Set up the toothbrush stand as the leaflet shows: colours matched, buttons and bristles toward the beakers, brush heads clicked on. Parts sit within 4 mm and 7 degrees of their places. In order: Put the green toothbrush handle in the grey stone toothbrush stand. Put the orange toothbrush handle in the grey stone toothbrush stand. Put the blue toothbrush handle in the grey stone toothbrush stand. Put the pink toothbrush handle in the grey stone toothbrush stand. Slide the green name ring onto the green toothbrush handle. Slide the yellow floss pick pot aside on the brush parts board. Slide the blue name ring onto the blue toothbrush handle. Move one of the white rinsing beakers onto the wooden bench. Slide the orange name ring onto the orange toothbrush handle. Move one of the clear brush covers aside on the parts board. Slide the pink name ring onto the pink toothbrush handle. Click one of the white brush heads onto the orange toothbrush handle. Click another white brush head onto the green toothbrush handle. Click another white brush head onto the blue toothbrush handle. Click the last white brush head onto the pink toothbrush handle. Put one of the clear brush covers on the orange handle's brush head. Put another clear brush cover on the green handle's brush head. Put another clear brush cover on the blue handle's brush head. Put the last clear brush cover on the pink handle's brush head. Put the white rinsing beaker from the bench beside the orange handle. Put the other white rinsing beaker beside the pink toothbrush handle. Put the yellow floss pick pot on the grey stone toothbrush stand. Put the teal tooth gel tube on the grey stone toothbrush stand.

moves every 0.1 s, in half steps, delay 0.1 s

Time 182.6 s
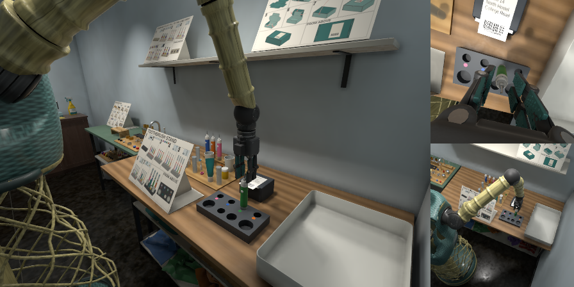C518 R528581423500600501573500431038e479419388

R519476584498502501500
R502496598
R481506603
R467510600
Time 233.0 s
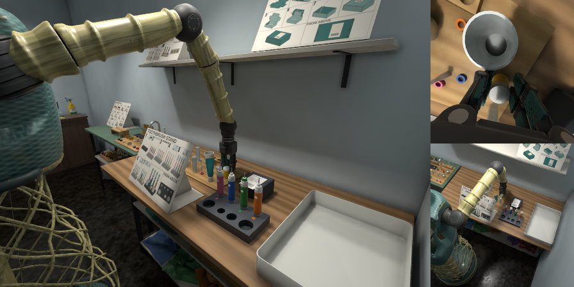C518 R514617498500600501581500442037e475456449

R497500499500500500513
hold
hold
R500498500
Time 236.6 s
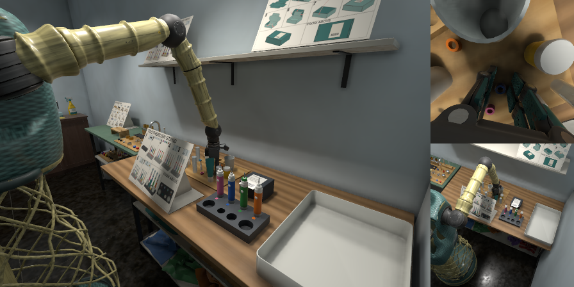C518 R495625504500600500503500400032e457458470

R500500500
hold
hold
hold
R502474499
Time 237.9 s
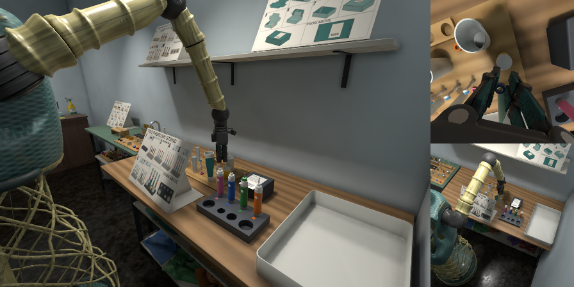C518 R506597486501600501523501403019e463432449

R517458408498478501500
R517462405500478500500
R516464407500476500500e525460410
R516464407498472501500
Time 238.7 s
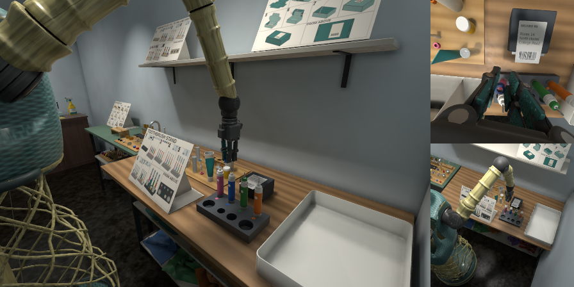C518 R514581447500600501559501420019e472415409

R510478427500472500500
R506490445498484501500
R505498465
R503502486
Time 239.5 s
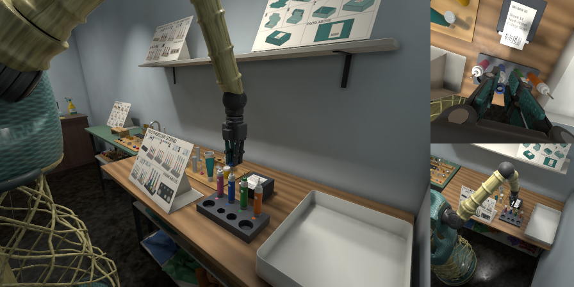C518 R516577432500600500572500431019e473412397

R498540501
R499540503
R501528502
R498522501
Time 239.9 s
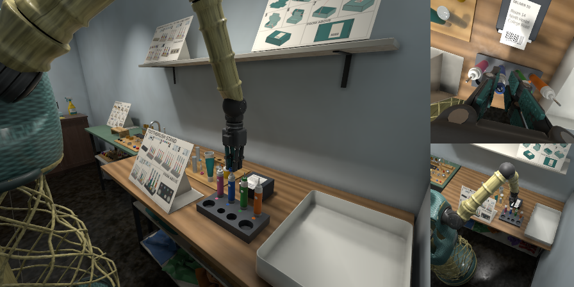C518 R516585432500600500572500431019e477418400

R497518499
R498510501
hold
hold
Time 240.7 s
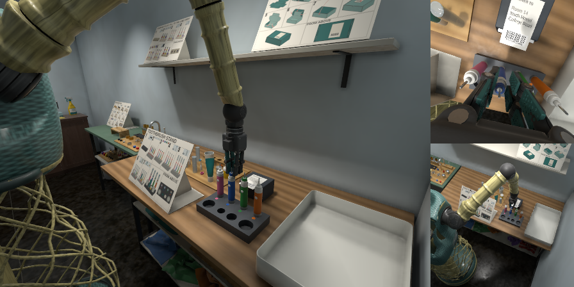C518 R516588432500600500573500431032e478420401

R498498501
R498488504
R501472509
R503474529500502500500
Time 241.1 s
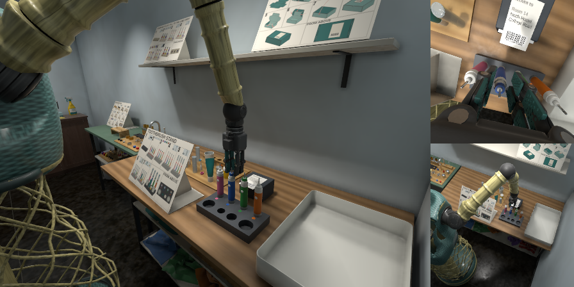C518 R516585433500600500573500431032e477418400

R506490561
R501506589
R486512602
R471512603502502499540
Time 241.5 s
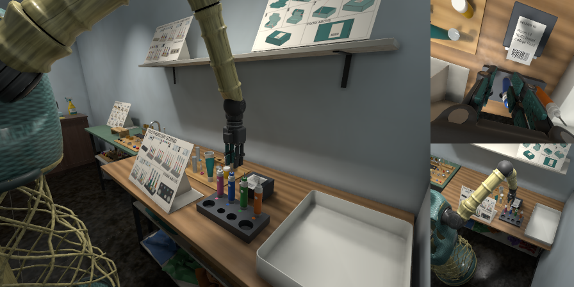C518 R516586450499600500572500431032e475420413

R463508601
R460508601
R464510603
R466514602e479522568
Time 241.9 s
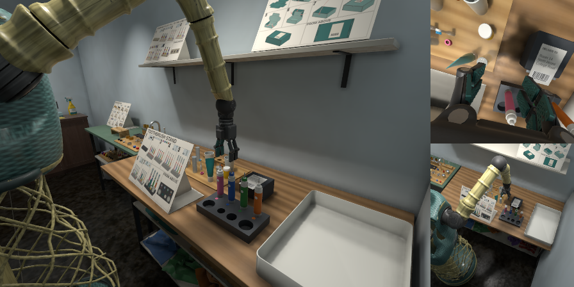C518 R508588472500600500571500430072e470424430

R468514602e480524565
R467516600500502500500e476528568
R465518600
R465522600
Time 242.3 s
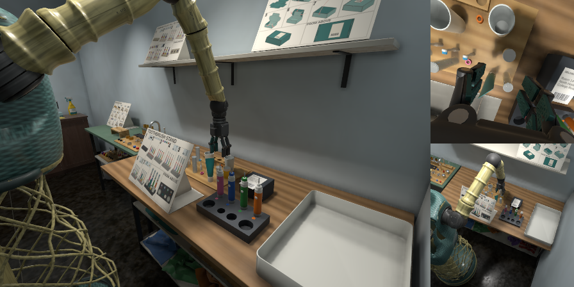C518 R500592494500600500571500429072e464430446

R465524600
R466524599
R466524599
R467524593502502499500
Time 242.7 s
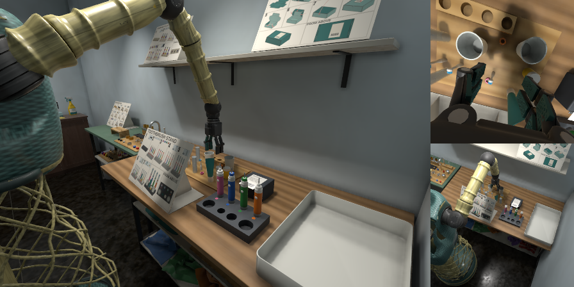C518 R492598519500600500571500429072e457439460

R468522588
R476516570
R484510547
R491506526
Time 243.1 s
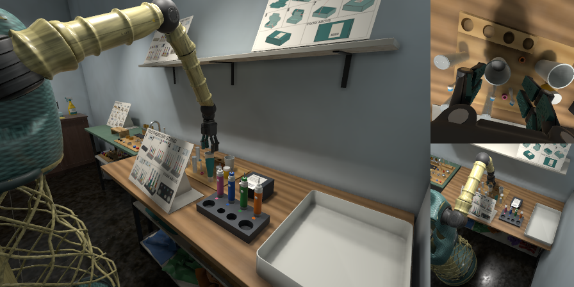C518 R487601532500600500570500429072e452446470

hold
R498498501
hold
hold
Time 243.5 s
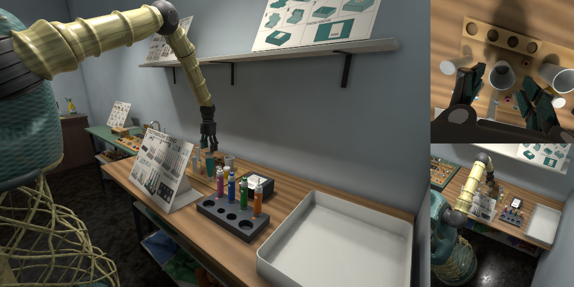C518 R486601533500600500570500429072e451447471

R500518500
R500538500
R500546500
R500540500
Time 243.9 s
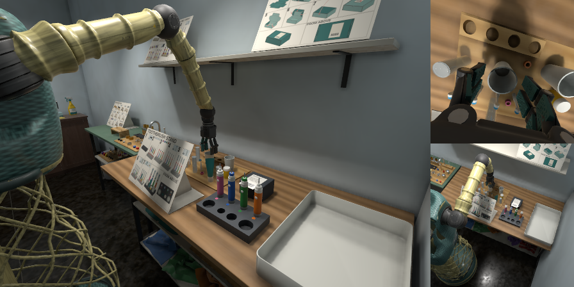C518 R487608533500600500570500429072e452452472

R500528500
R497520499
hold
R500502500
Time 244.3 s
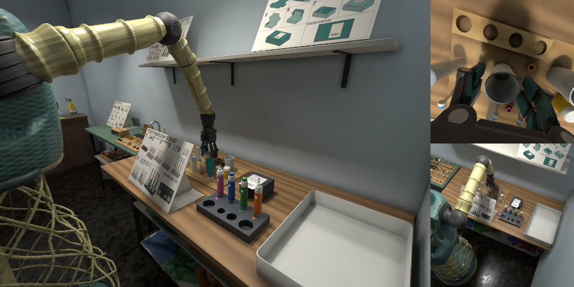C518 R486613533500600500570500429072e453456473

R500500500500500500460
R500500500500500500460
R500498500500500500460
R499500498500500500460
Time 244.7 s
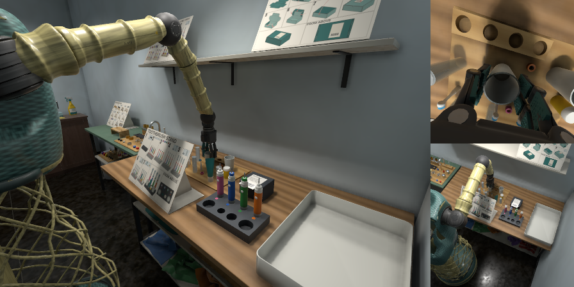C518 R487613533500600500570500429054e453456473

R500500500500500500490
R500498500500500500490
R498500501500500500490
hold
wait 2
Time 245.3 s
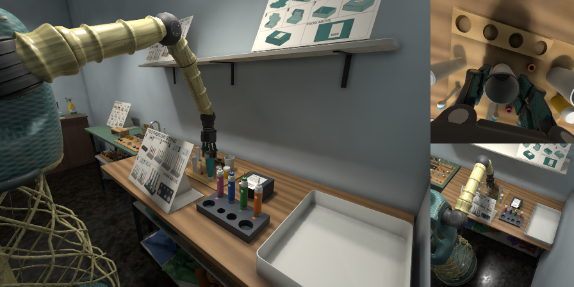C518 R486613533500600500570500429054e453456473

hold
R507484500
R522468500
R549460500
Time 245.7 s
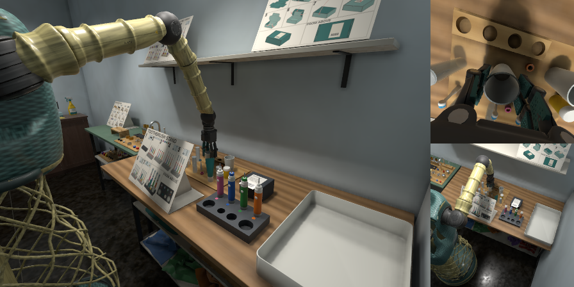C518 R489610533500600500570500429054e453454472

R576464501
R593472501
R599478499
R599486495
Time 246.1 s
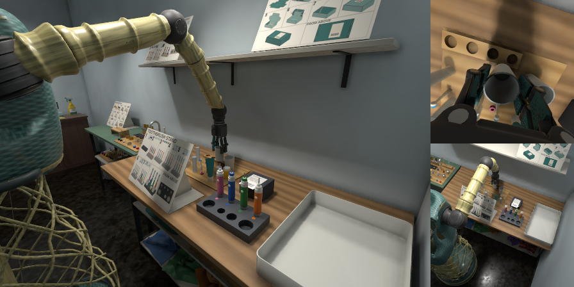C518 R511603533499600500570501429054e461457466

R596498487
R593508472
R586514455
R575516436e545520449
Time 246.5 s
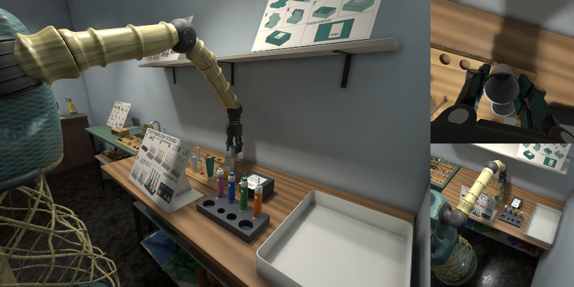C518 R531605526500600500570501429054e470466459

R564516424
R558516419502500499500
R552516418
R547516424
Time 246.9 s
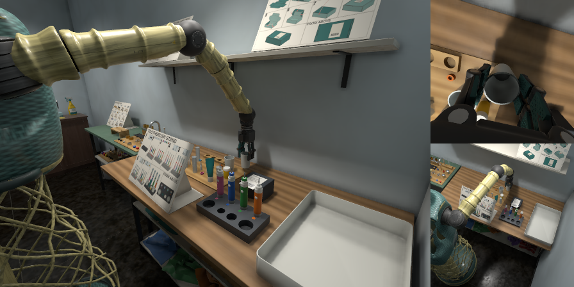C518 R543609508500600501570501429054e480468447

R538514435
R524518457
R510520479
R503522493
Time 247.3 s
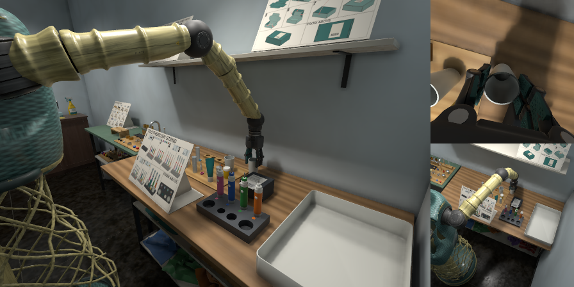C518 R548612500500600501570501429054e484471442

R500518500
hold
R500500500
hold
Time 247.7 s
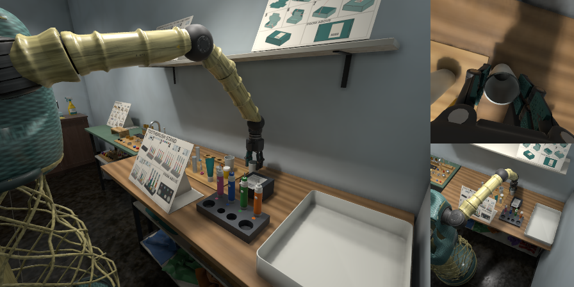C518 R548615500500600501570501429054e484473442

hold
R498500501500500500518
hold
hold
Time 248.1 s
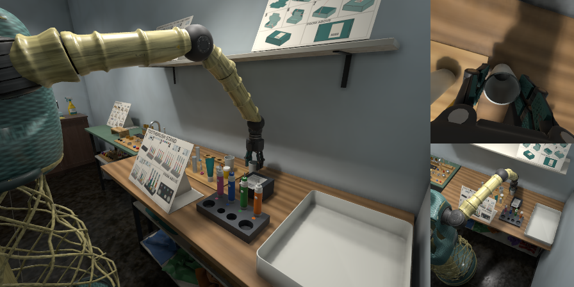C518 R548615500500600501570501429072e484473442

hold
R498494501
R498472501
R499448498
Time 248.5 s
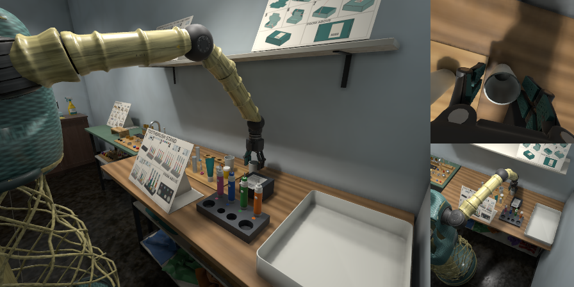C518 R548613500500600501570501429072e484471442

R499428498
R494426499500502500460
R481446511500508500460
R460474523498516501461
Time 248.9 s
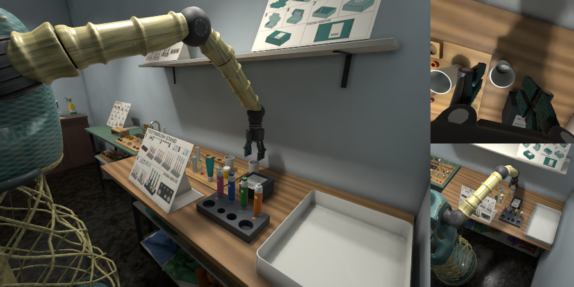C518 R547599501500600502568501427051e482459440

R433494537498522501500
R415498549498524501500
R406498550500524500500
R406498550500522500500
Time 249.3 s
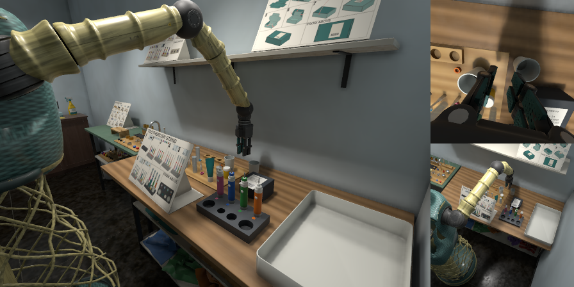C518 R527598511500600501553501415031e472452450

R408500549500522500500
R409502551498522501500
R410504550498522501500e446484549
R415504546500524500500
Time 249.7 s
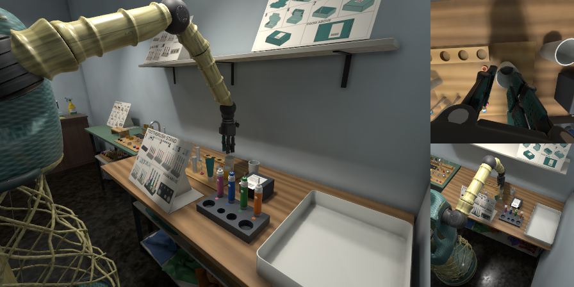C518 R509599521500600500539500408031e460447463

R436508534501520502500
R458518524501514502500
R481544511500508500500
R495560503
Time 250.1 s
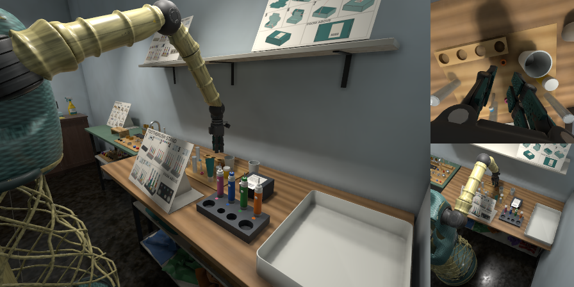C518 R499604526501600501528500404031e454449470

R498554501
R500534500
R499516498
hold
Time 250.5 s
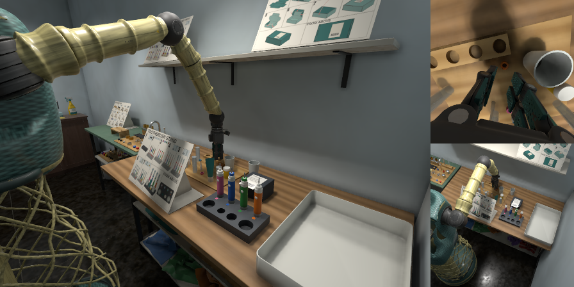C518 R499612526500600501528500404031e455456472

hold
R500522500
R500542500
R498552501
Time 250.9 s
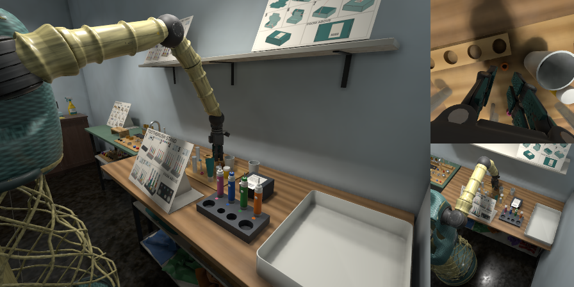C518 R499618526500600501528500404031e456460472

R498548501
R499536498
R500520500
R500508500
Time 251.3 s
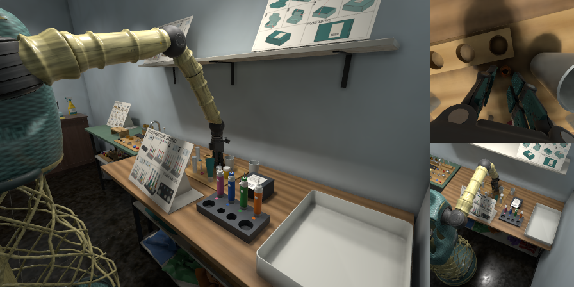C518 R499625526500600500528500404031e457467474

hold
R500500500500500500469
hold
hold
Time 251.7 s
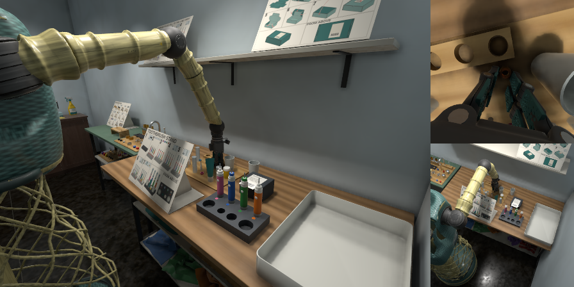C518 R499625526500600501528500404019e457468474

hold
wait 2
R495478486
R492456467
R492438442500496500500
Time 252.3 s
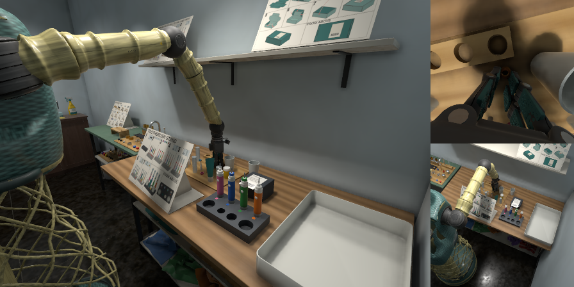C518 R499623524501600501528501404019e457462472

R494434421498492501500
R505436412498492501500
R512442409498492501500
R523448406498492501500
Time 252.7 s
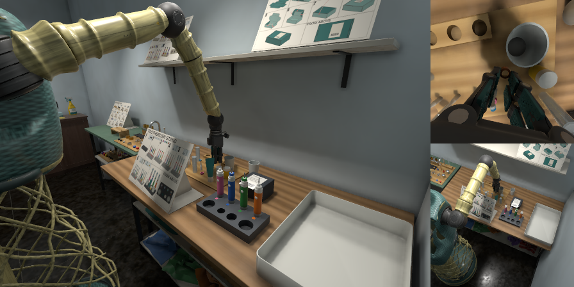C518 R499609507501600501533501406019e460444461

R530450406498492501500
R538456408498494501500
R543460407498494501500
R546464408498492501500
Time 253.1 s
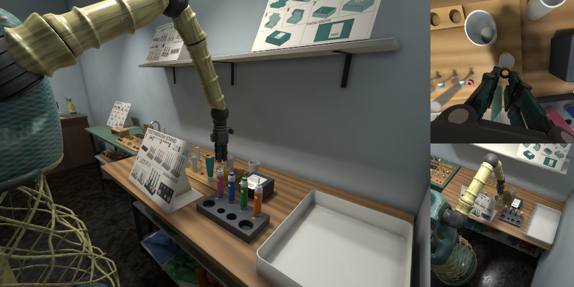C518 R507597485500600501539501408019e467433445

R547464407498492501500e535468413
R546466408500490500500
R542468406500488500500
R534470401500484500500
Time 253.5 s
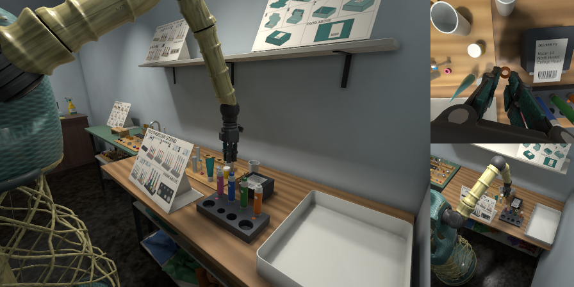C518 R517591467500600501545501411019e474426425

R527470399497480499500
R525470400497478499500
R528470400498480501500
R529468402500480500500
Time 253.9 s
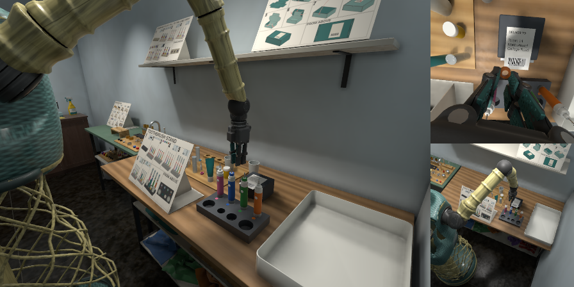C518 R523584445500600501558501419019e478421404

R528466400500482500500
R523470399497484499500
R520478399497484499500
R516488404499488498500
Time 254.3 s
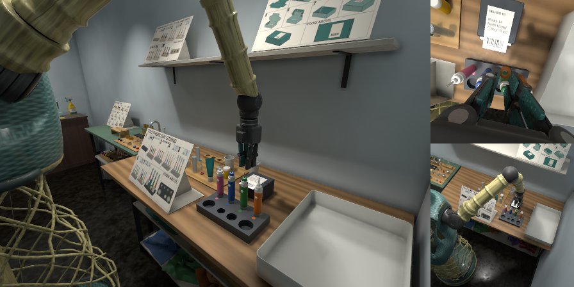C518 R530577419500600501570501428019e478416383

R513496413500492500500
R510502437
R507504461
R501502484497500499500
